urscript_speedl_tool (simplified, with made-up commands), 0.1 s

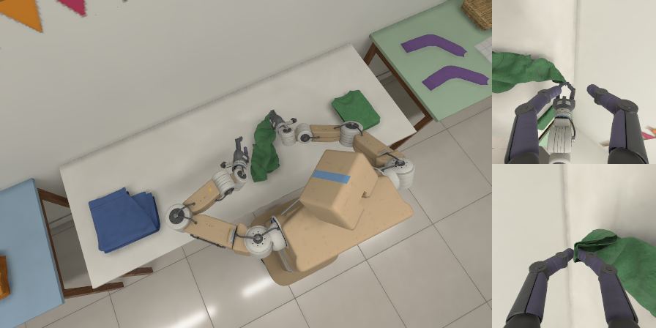R 101 1342 730, -27 58 77, 19 82 -54, 0, tips 0 -7 147, 0 8 148. L -40 1201 509, 7 52 85, -32 -80 51, 40, tips 0 29 146, 0 -28 146. Base. Camera 1512, -2 94 33, 100 2 0

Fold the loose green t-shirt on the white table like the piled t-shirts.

right: speedl(in_tool([0.000, 0.000, 0.000, 0.00, 0.00, 0.00]), a=5)
right: rq_move(255)
right: set_thumb([0.000, 0.000, 0.000])
right: set_index([0.000, 0.000, 0.000])
left: speedl(in_tool([0.014, -0.095, 0.030, 0.41, 0.33, -0.45]), a=5)
left: rq_move(172)
left: set_thumb([0.000, 0.000, 0.000])
left: set_index([0.000, 0.000, 0.000])
set_base([0.000, 0.000, 0.00])
